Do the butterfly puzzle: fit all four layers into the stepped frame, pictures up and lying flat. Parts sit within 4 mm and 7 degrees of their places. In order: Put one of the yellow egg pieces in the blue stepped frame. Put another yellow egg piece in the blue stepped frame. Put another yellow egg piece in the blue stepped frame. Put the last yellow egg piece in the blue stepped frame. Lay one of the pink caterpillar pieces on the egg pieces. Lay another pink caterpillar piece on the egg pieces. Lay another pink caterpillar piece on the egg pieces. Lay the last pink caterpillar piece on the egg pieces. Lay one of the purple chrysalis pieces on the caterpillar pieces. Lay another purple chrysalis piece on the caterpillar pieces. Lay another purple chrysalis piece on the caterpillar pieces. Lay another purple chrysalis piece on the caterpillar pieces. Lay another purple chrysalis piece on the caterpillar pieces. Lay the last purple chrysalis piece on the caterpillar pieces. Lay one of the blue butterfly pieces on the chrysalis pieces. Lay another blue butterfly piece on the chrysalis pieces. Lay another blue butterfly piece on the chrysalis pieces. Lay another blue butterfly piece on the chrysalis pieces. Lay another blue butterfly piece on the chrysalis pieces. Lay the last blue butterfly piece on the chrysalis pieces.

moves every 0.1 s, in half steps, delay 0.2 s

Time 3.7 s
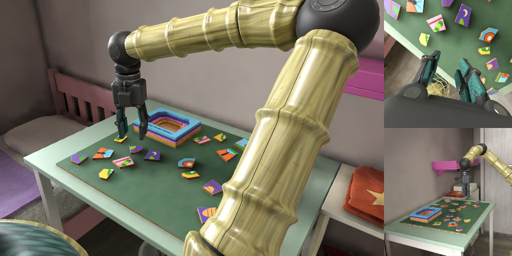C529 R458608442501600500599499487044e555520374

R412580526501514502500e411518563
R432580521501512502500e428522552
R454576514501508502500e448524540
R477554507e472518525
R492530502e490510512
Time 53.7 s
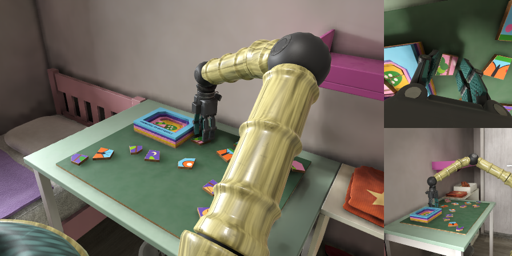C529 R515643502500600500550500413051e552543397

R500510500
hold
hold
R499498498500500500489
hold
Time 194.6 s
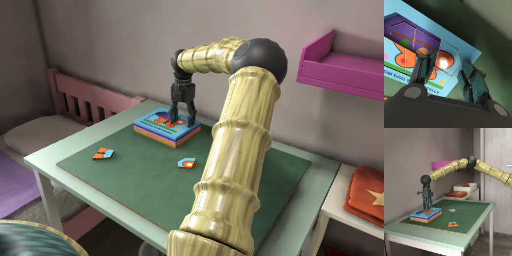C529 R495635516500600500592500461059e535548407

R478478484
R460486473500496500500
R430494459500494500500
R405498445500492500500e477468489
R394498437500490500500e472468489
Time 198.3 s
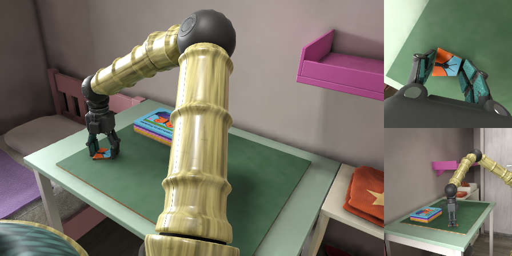C529 R427646476500600500598500482064e507534405

hold
hold
R500498500500500500496
hold
hold
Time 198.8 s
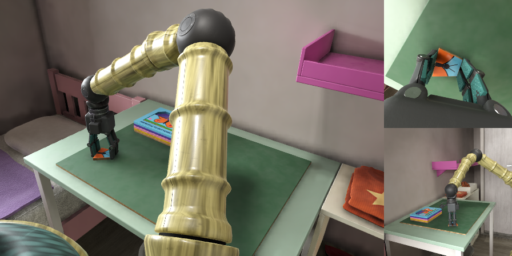C529 R427646476500600500598500482055e507534405

hold
R500490500
R501476502
R513448512500494500500e518490491
R529428526502484499500e533490490
R554426549502472499500e545500495
R573440569503462496500e547514503
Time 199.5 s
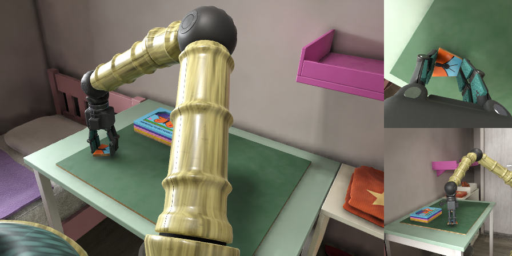C529 R428640477500600500599500483055e509532404

R585468580503454496500e547532514
R591490586503450496500e546542519
R593500587504450494500e540548522
R596502588504450494500
R595502586504450494500
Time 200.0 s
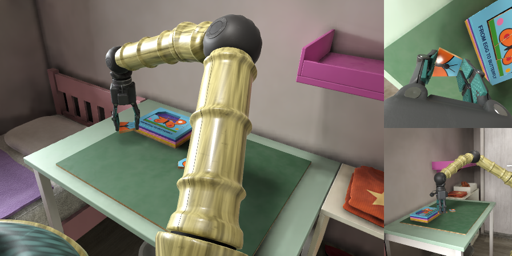C529 R450627497502600503597497524055e523540407

R595500586504450494500
R590500585504452494500e517548521
R583502579504456494500e511548521
R566504561504466494500e506538517
R543504541504476496500
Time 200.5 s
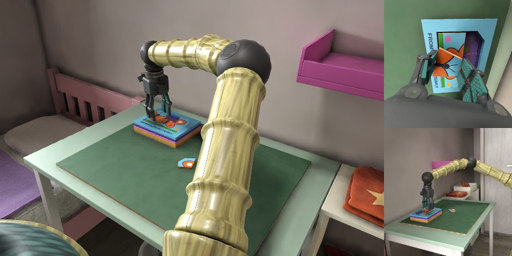C529 R474627518505600506578493562055e528551412

R519508520503486496500
R505514506
hold
hold
hold
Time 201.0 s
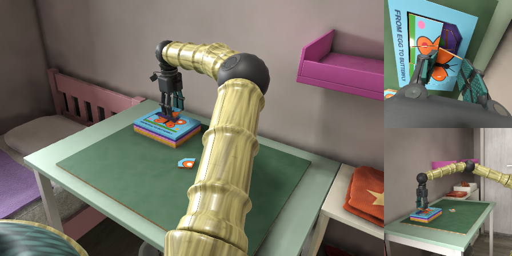C529 R484630528507599508564489576055e529558415

R496500500
hold
hold
hold
hold
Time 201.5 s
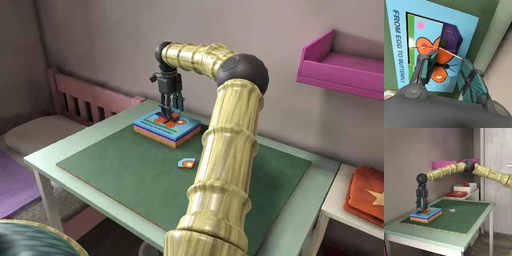C529 R484630528507599509565489576055e529558415

hold
R500498500
R502498499
R504498498
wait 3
R497504499498500501500
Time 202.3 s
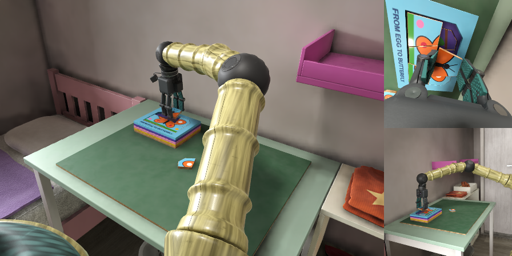C529 R485630528507599509565489576055e529558415

R497510499498498501500
R498516501498498501500
R500518500
R500512500
R499506498
R499502498
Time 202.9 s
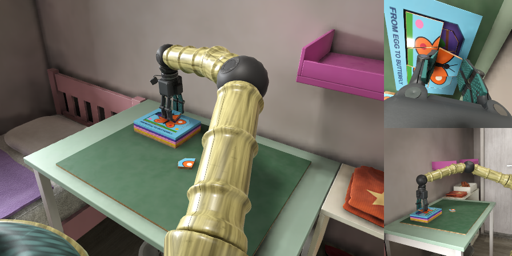C529 R484634528506600507564491576055e529560415

R500500496
R501500493
R500500491
R499500494495500503500
R501502497491500505500
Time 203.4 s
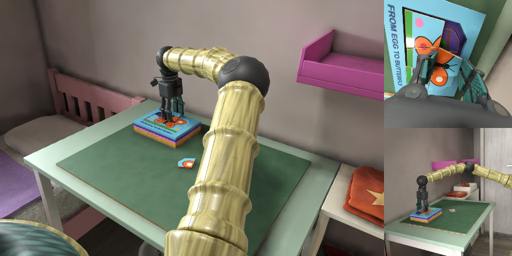C529 R484634527506600508564490576055e530559415

R502504499491500505500
R502502499492500506500
R502502499
R502502499496500502510
R502502499497500499505
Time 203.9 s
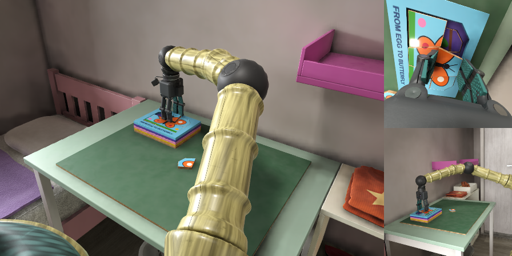C529 R484635527502600502564498577054e530562416

hold
R498500501500500500500
R497498499
hold
hold
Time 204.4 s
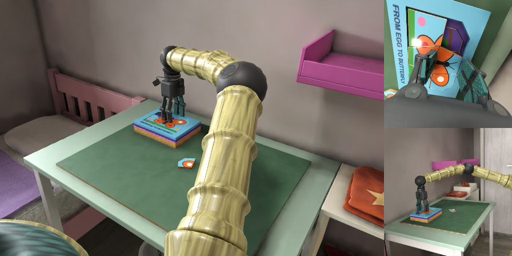C529 R485635527501600500564499577060e529563417

hold
R499488498500498500500
R501478493
R505478475500492500500e529484486
R511486452500484500500
R518494421500476500500
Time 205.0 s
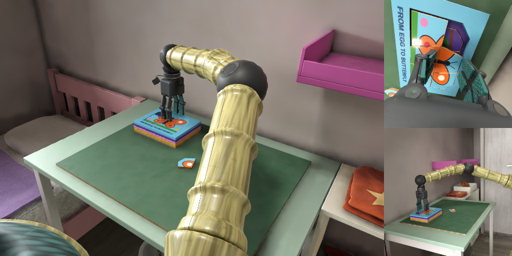C529 R485632526501600500563499577060e532560415

R523496394500468500500e597460440
R526496379499464503500e607468432
R529498376498462501500e603474430
R529498376498462501500e595480432
R528498374496462502500e592488429
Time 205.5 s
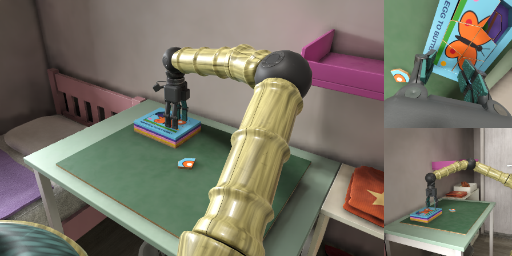C529 R490631504501600501543499590060e551552403

R530500377496462502500e587496429
R527506390498466501500e578502436
R520520416498474501500e558510455
R511532443497482499500e537516475
R505534470496490500500
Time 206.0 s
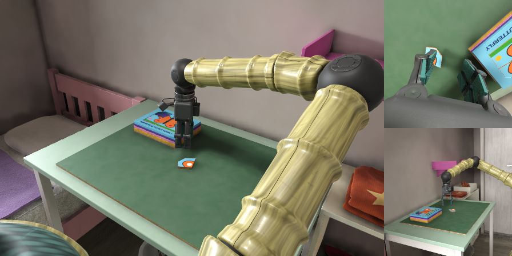C529 R498632469500600502508498600060e578550382

R504524489
R501512497
hold
hold
R498498501
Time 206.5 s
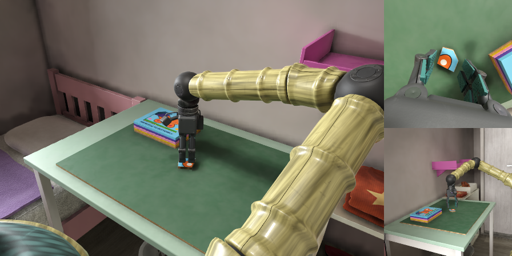C529 R499639463500600500502500600060e581552381

R496498502
hold
hold
hold
R499508498502500499500
R497516499
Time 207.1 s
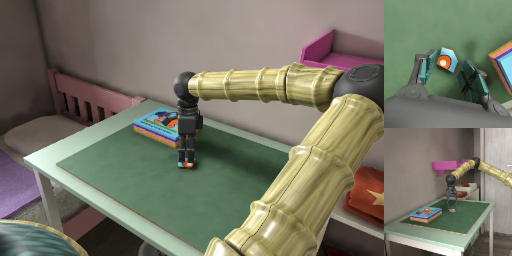C529 R499638463500600500502500600060e581552381

R497522499
R498526501
R502524499
R502520499
R499512498
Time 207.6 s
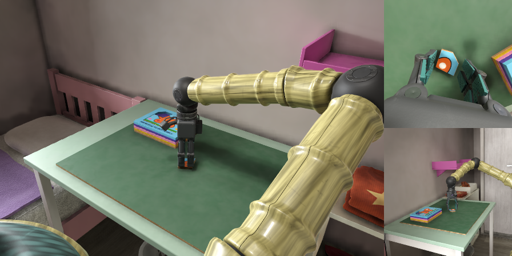C529 R499643463500600500502500600060e580553382

R499506498
hold
R500500500
R498500501500500500489
hold
